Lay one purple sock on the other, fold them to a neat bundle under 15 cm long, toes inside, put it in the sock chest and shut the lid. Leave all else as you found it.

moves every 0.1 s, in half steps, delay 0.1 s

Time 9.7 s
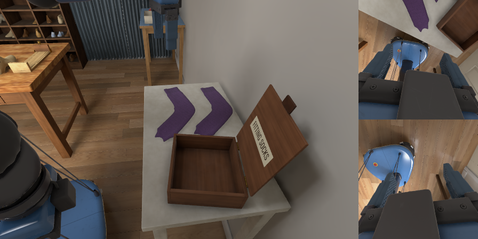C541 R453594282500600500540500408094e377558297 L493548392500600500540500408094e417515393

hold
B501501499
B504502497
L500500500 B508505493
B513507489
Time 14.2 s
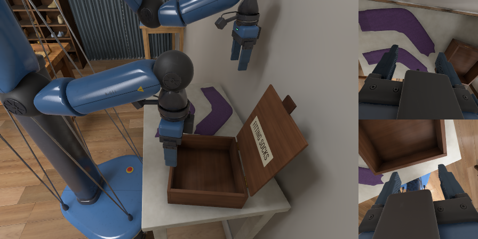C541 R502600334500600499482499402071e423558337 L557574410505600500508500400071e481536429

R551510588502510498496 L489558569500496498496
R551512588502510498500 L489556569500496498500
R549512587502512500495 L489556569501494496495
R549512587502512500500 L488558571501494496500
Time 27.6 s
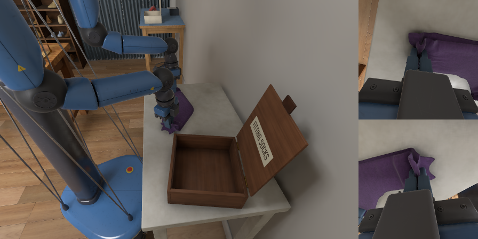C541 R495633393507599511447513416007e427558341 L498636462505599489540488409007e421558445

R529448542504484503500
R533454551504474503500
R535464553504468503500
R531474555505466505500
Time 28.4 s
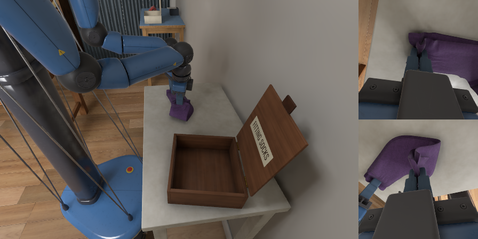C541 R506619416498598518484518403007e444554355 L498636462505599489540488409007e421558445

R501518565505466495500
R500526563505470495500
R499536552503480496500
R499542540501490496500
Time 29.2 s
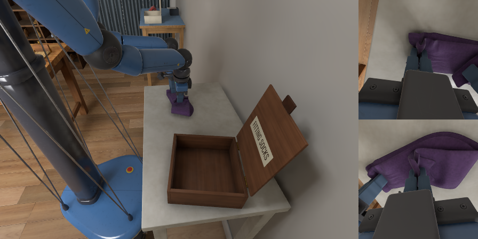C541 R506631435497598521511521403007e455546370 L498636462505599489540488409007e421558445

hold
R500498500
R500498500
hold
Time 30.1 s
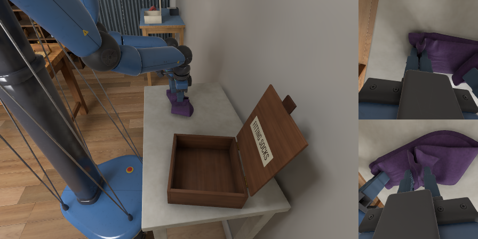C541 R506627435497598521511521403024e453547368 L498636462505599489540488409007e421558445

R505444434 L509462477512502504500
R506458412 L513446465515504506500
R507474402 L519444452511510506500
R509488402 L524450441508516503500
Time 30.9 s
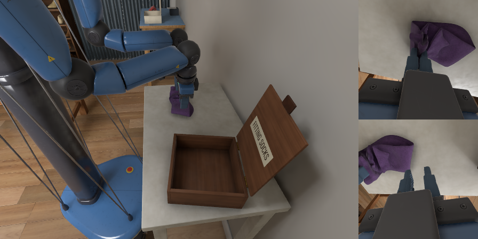C541 R509613400497598521511521403024e441555348 L505620442501600500523500403007e425558445

R504500430 L504526430500520500500
R504500440 L502534444500514500500
R502500456 L501536464
R502500470 L503530480498502500517
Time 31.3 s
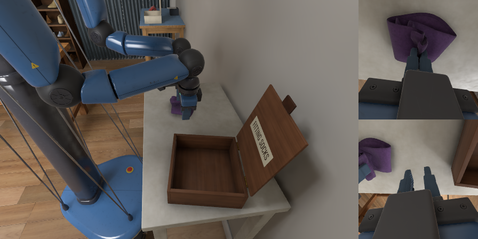C541 R510613384497598521511521403024e437557343 L506625427500600501508501400007e429558444

R502500484 L501518492
hold
hold
L498500498
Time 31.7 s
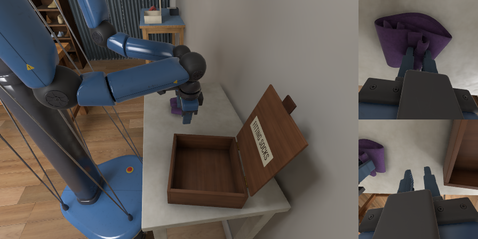C541 R511613380497598521511521403024e437557342 L506629424500600500507500400024e430558443

L500500486
L502500472
L503500462
L504500456
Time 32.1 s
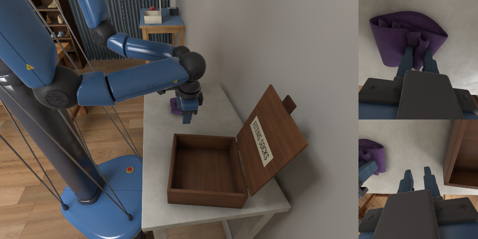C541 R510613380497598521511521403024e437557342 L507629421500600500507500400024e431558443

L501500460
L500498468
L501498480
hold
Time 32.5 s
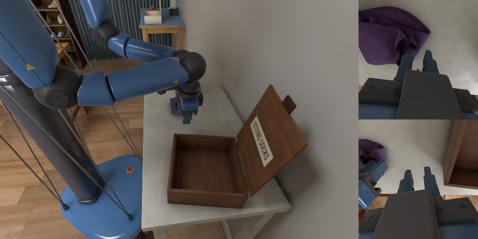C541 R511613380497598521511521403024e437557342 L507629412500600500507500400024e434557441

hold
hold
hold
hold
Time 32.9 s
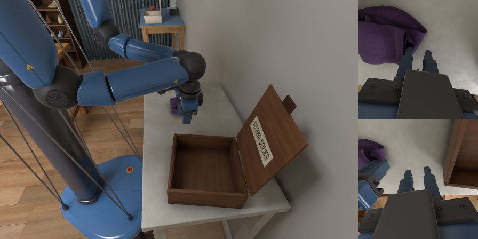C541 R511613380497598521511521403024e437557342 L507629411500600500507500400024e434557441

L500486500
R498500502500500500503 L500470502
R499500506 L499450508
R498502516500500500514 L499436520
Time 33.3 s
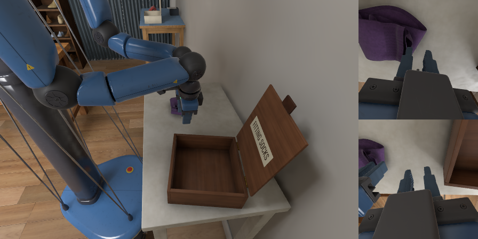C541 R510613381497598521511521403025e437557342 L507625412500600500507500400024e434557441

R497506540500502500500 L499448552
R495512566498502500512 L497470584
R495514580498502500500 L494486602500500500500
R495514582498502500513 L496494606
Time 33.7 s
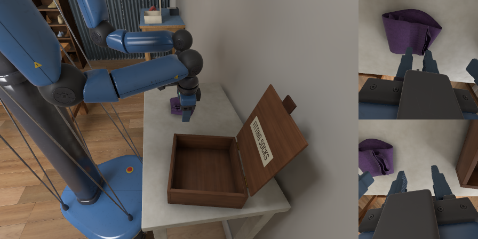C541 R510615391497598520510520403050e438556345 L507615425500600499507499400024e430558443

R495514582498504500500 L496496606
R495514580500504500512 L494496604
R495512578500502500500 L494496602
R494512576500502500505 L497496598
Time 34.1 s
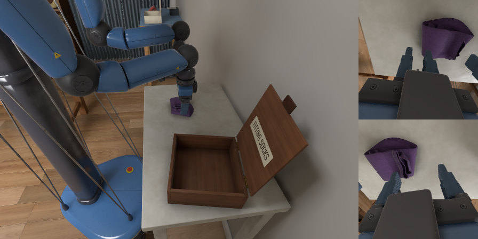C541 R509618409498598518508518402075e444554352 L505614448500600499507499400024e426558445

R496508560 L497496578
R497506540500500498500 L499498552
R498502518 L500500526
R499500504500500500500
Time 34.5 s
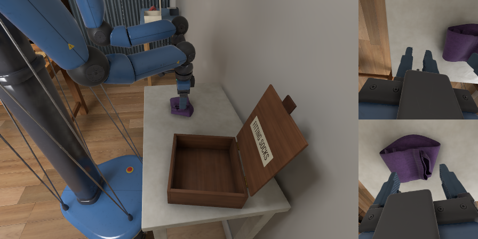C541 R508620421498598518507518402080e448552359 L505613463500600499507499400024e427558446

hold
hold
hold
hold
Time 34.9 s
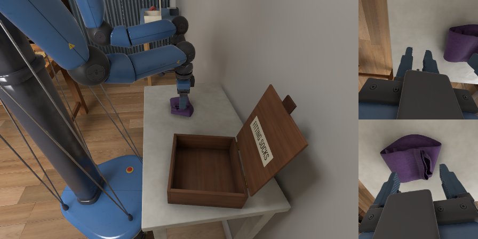C541 R508620421498598518507518402080e448551359 L505613463500600500507500400024e427558446

R500514500
R500528498
R498540498
R498546498500500500487
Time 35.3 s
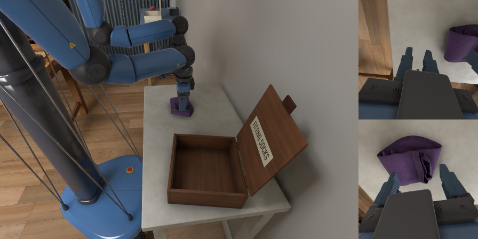C541 R508625421498598518507518402080e449551359 L505613463500600500507500400024e427558446

R499536492
R502522488500500500475
R502514486
R500512488 L498498500
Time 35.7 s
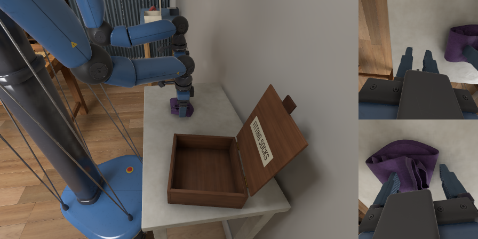C541 R508632419498598518507518402076e450551360 L505613463500600500507500400024e427558446

R499516492
R500518498500500500490
R499510504
R499504508502500500490
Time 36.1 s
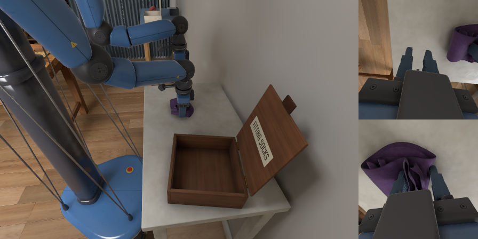C541 R508635418498598518507518402045e450551360 L505613463500600500507500400024e427558446

R499504510
R497504508502500500490
R499502510 L502500500
R497504510502500500490
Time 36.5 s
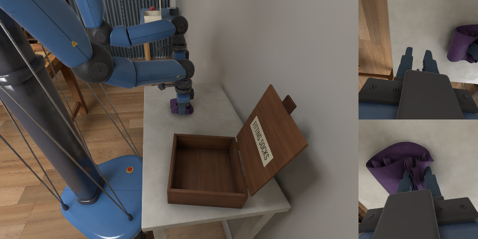C541 R508635420498598520507521402026e451550360 L505613463500600500507500400024e427558446

R497504510504500501490
R497504506504500501491
R497504506504500501492
R497504506502500500494
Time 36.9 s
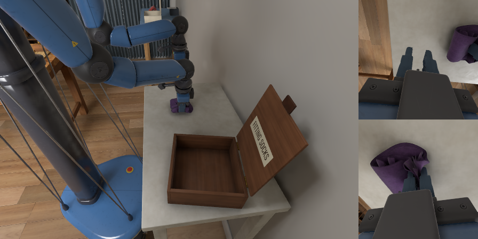C541 R508634422498597523507524403011e451550360 L505613463500600500507500400024e427558446

R497504504500500500494
R497504504500500500494
hold
hold
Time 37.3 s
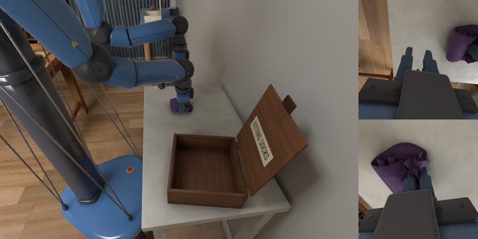C541 R508634422499597524507524403010e450550360 L505613463500600500507500400024e427558446

R498504500500500502495
R498504500500500502495
R498504500500500500495
hold
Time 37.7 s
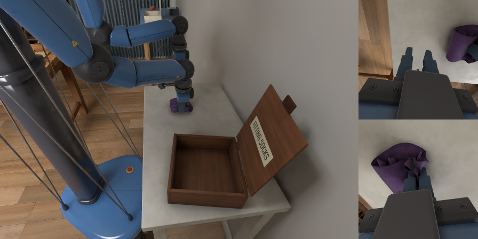C541 R508634422498597524507524403010e451550360 L505613463500600500507500400024e427558446

hold
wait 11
R498492498496500501500
R498474498490500501500
R499450496482500500500
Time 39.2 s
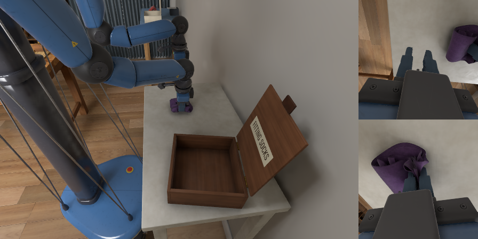C541 R508633422498597523507523403010e450551360 L505613463500600500507500400024e427558446

R501430494478500499500
R502420486478500499500
R503416476480502499500
R507418461484502500500
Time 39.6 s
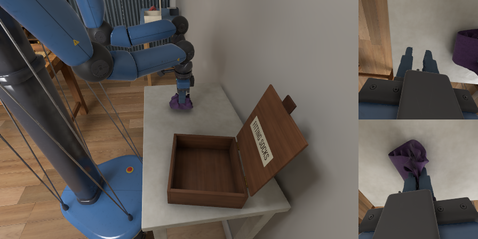C541 R508619420499600509507509401010e450550362 L505613463500600500507500400024e427558446

R511424447490500501500
R513432433494500501500
R517442424
R520460416498504500500
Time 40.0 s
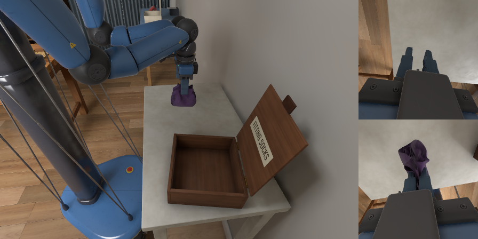C541 R510603410500600501507501400010e449551359 L505613463500600500507500400024e427558446

R522474410500506500500
R523486406500506500500
R525496405498506500500
R525502405498506500500
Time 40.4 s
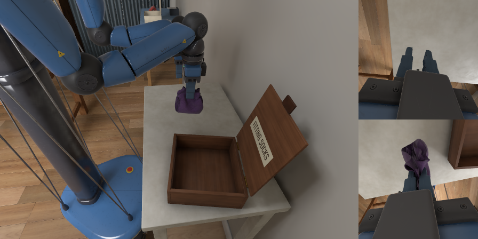C541 R515596390499600501503501400010e447554351 L505613463500600500507500400024e427558446

R525502405498508500500
R523502406498508500500
R523502406498508500500
R523500406498508500500
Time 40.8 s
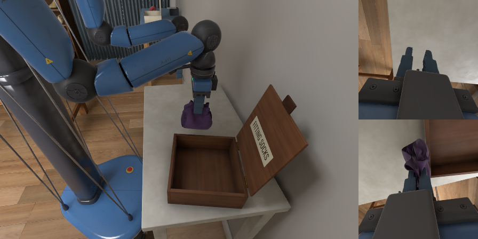C541 R520596369499600501498501400010e446555345 L505613463500600500507500400024e427558446

R522500410500508500500
R519502432
R512502455498504500500
R505500478
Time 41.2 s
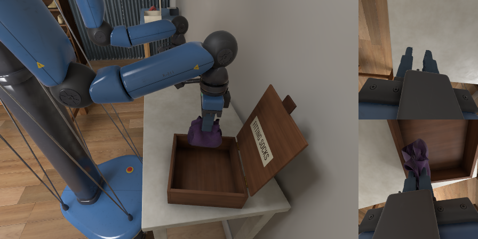C541 R525597351499600501494501400010e448554340 L505613463500600500507500400024e427558446

hold
R500498500
hold
hold
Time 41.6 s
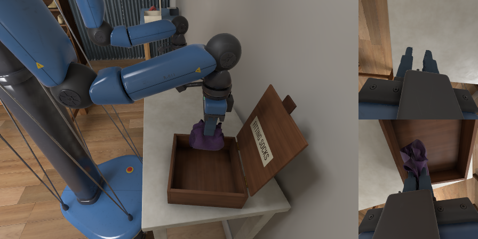C541 R526597348499600500493500400010e448554340 L505613463500600500507500400024e427558446

hold
hold
hold
hold
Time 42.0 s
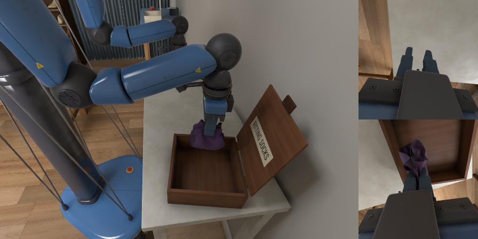C541 R526597348499600500493500400010e448554340 L505613463500600500507500400024e427558446

hold
hold
hold
hold
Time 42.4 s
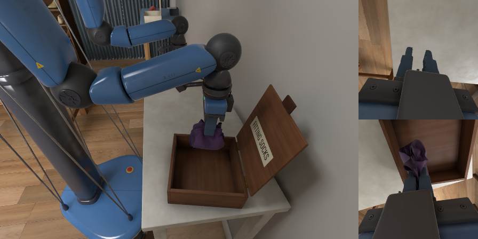C541 R526597348500600500493500400010e448554340 L505613463500600500507500400024e427558446

hold
hold
R500518500
R500542500
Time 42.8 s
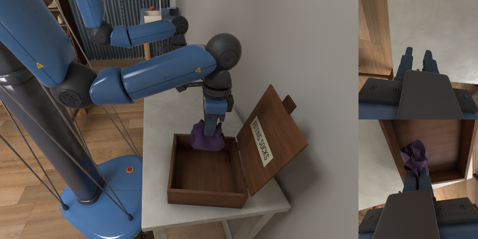C541 R526597348499600500493500400010e448554340 L505613463500600500507500400024e427558446

R502566500
R504580499
R503582494502500498500
R500576488506498499500
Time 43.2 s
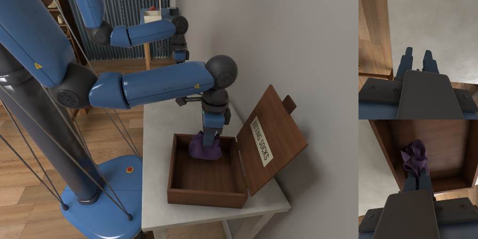C541 R526610348499600500493500400010e447554340 L505613463500600500507500400024e427558446

R499560476512498498500
R498546467514500498500
R497538465516502498500
R496534467514502498500
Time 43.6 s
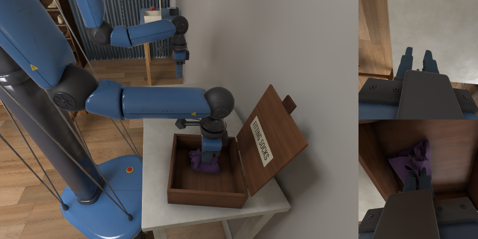C541 R526625343500600508494508401010e447555338 L505613463500600500507500400024e427558446

R499528480508500499500
R499522492504500501500
R498512500
R498506500
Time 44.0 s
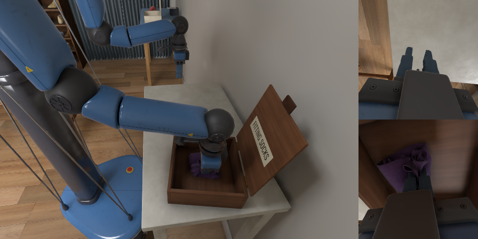C541 R526631338501599516494516401010e448554335 L505613463500600500507500400024e427558446

hold
R498504500
hold
hold
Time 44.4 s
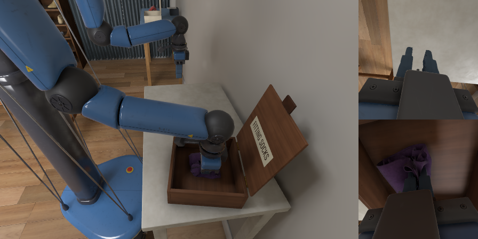C541 R526631338501599516494516402010e448554335 L505613463500600500507500400024e427558446

hold
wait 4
R496504497500502500510
R497506495500502500514
R497506494
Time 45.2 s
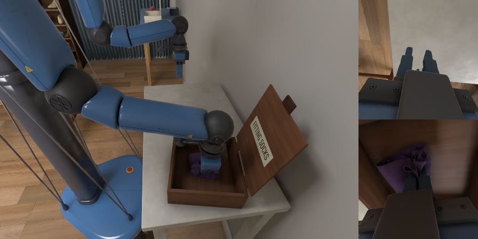C541 R526631338501599516493516402010e448554335 L505613463500600500507500400024e427558446

R497504492498500502520
R497504490
R499504490500500500507
R499504490
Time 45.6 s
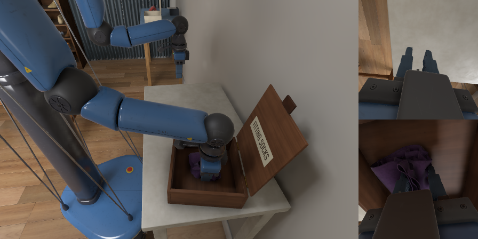C541 R526632336501599516493516402043e448554335 L505613463500600500507500400024e427558446

R497504492
R499500494496500501500
R499496496492500501490
R499488496484500502490
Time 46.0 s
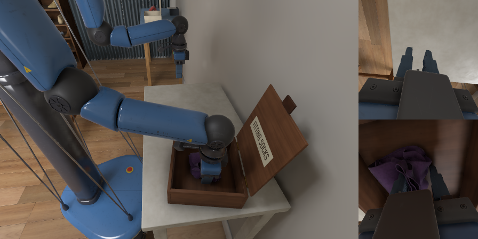C541 R526632335501599515493515401044e448554334 L505613463500600500507500400024e427558446

R497482492475500503490
R497486479482500502500
R496490467490500501500
R497480465496500501490
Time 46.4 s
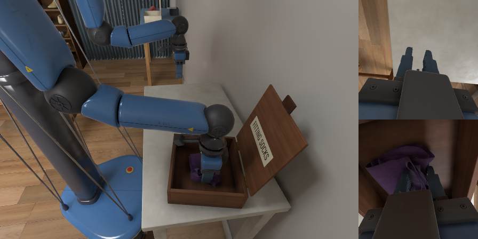C541 R525629331500600502493502400034e447555336 L505613463500600500507500400024e427558446

R500462474498500500496
R499444490498500500506
R499430506500500500515
R501422520
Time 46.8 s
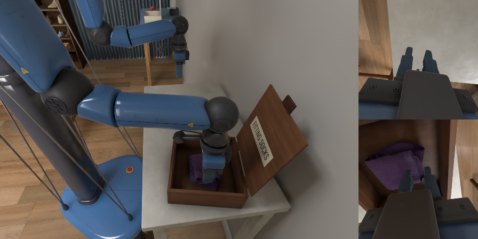C541 R525619327500600500493500400032e446555335 L505613463500600500507500400024e427558446

R502422527500500500505
R501436522
R500454516
R501476508
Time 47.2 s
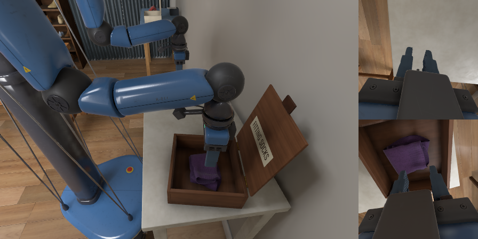C541 R525604332500600500493500400044e446555336 L505613463500600500507500400024e427558446

hold
hold
hold
R502490502498494500500
R506480503498488500500
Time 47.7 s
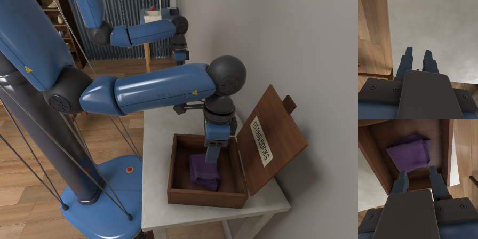C541 R525602332500600500493500400044e446555336 L505613463500600500507500400024e427558446

R510468501496480497500
R514460502495472495500
R516454504495468495500
R516452504495468495500
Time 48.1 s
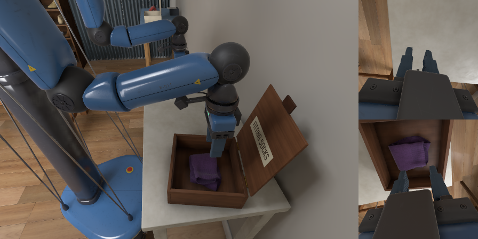C541 R527595333502600498508497400044e448554337 L505613463500600500507500400024e427558446

R516452504493470493500
R516452504493470493500
R516452504493468491500
R518452502494468487500
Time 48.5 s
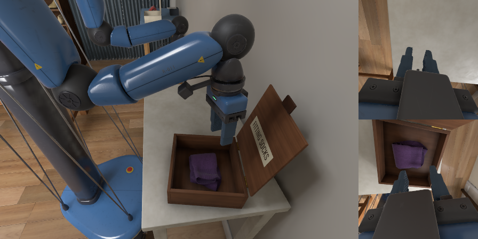C541 R531585334508599494531492405044e451553337 L505613463500600500507500400024e427558446

R516454502492468485500
R516452504492468485500
R515452506492468485500
R516452504490468484500
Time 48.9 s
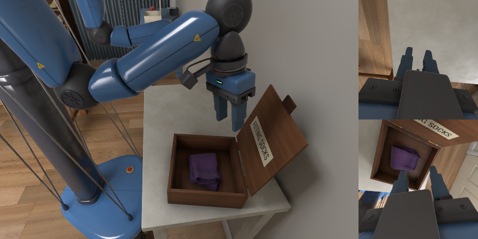C541 R534574334520598492552482417044e451553338 L505613463500600500507500400024e427558446

R516454504490470486500
R518454504490470486500
R520456505489470488500
R522458503489470490500
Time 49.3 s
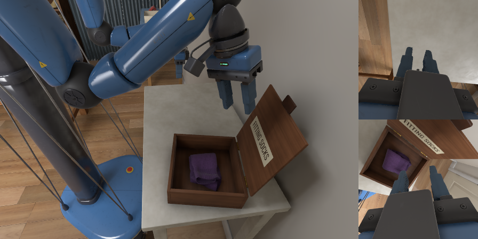C541 R538564336533594491568470433044e452553338 L505613463500600500507500400024e427558446

R524462503489470492500
R528468502489470494500
R532474500490470499500
R536482501492470503500
